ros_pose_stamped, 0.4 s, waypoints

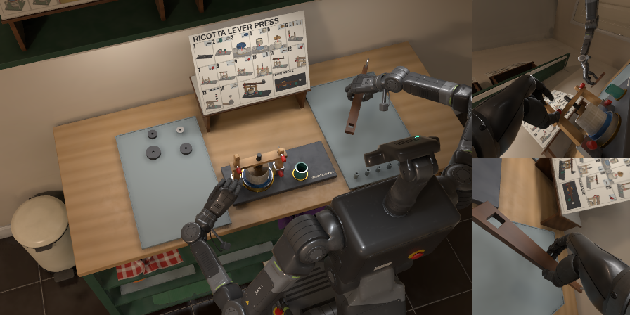R 574 -285 122, 20 -16 -97, 63 78 0, 27, tips 15 25 124, 24 67 125, 7 67 125, -10 42 56, -22 42 51. L 360 281 168, 67 -65 -36, 2 50 -87, 16, tips 15 -25 124, 15 -69 126, 7 -44 74, -10 -40 66, -22 -39 59. Base. Camera -403 583 1708, 48 -19 -86, -35 -94 1
right_pose: {position: {x: 0.5742, y: -0.2846, z: 0.1222}, orientation: {x: 0.331, y: 0.935, z: -0.042, w: 0.124}}
right_gripper: {position: 0.0267}
right_thumb: {thumb_x: 0.0151, thumb_y: 0.0253, thumb_z: 0.1241}
right_index: {index_x: 0.0245, index_y: 0.0668, index_z: 0.1252}
right_middle: {middle_x: 0.0071, middle_y: 0.0673, middle_z: 0.1249}
right_ring: {ring_x: -0.0099, ring_y: 0.0419, ring_z: 0.0563}
right_little: {little_x: -0.0219, little_y: 0.0419, little_z: 0.0509}
left_pose: {position: {x: 0.3597, y: 0.2807, z: 0.1675}, orientation: {x: -0.170, y: 0.806, z: -0.471, w: 0.315}}
left_gripper: {position: 0.0157}
left_thumb: {thumb_x: 0.0146, thumb_y: -0.0254, thumb_z: 0.1242}
left_index: {index_x: 0.0152, index_y: -0.0686, index_z: 0.1257}
left_middle: {middle_x: 0.0066, middle_y: -0.0437, middle_z: 0.0742}
left_ring: {ring_x: -0.0099, ring_y: -0.0405, ring_z: 0.0658}
left_little: {little_x: -0.0216, little_y: -0.0389, little_z: 0.0594}
base: {forward: 0.0000, left: 0.0000, turn_left: 0.000}

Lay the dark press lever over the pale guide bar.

right_pose: {position: {x: 0.5740, y: -0.1886, z: 0.1665}, orientation: {x: 0.458, y: 0.880, z: -0.059, w: 0.114}}
right_gripper: {position: 0.0117}
right_thumb: {thumb_x: 0.0201, thumb_y: 0.0652, thumb_z: 0.1062}
right_index: {index_x: 0.0213, index_y: 0.0464, index_z: 0.1174}
right_middle: {middle_x: 0.0055, middle_y: 0.0474, middle_z: 0.1159}
right_ring: {ring_x: -0.0100, ring_y: 0.0428, ring_z: 0.0558}
right_little: {little_x: -0.0216, little_y: 0.0420, little_z: 0.0508}
left_pose: {position: {x: 0.3597, y: 0.2807, z: 0.1673}, orientation: {x: -0.170, y: 0.806, z: -0.471, w: 0.316}}
left_gripper: {position: 0.0154}
left_thumb: {thumb_x: 0.0147, thumb_y: -0.0250, thumb_z: 0.1243}
left_index: {index_x: 0.0145, index_y: -0.0689, index_z: 0.1254}
left_middle: {middle_x: 0.0061, middle_y: -0.0434, middle_z: 0.0740}
left_ring: {ring_x: -0.0099, ring_y: -0.0405, ring_z: 0.0653}
left_little: {little_x: -0.0214, little_y: -0.0388, little_z: 0.0594}
base: {forward: 0.0000, left: 0.0001, turn_left: 0.000}
